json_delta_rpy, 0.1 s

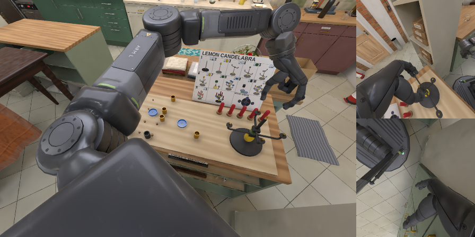R 39 -296 734, -86 -17 -48, 50 -9 -86, 96, tips 15 -12 123, 24 105 124, 6 106 125, -10 40 66, -21 39 60. L 491 33 1150, -24 -5 -97, -28 96 2, 55, tips 15 -12 124, 24 -82 126, 6 -82 125, -10 -40 64, -22 -39 59. Base. Head 44 53. Camera 45 51 1464, 43 42 -80, 69 -72 0

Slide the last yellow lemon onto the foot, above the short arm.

{"left": {"position": {"x": -20.0, "y": 10.6, "z": 2.7}, "rotation": {"roll": -0.2, "pitch": 0.0, "yaw": -3.0}, "ring": {"ring_x": 0.0, "ring_y": 0.0, "ring_z": 1.2}}}
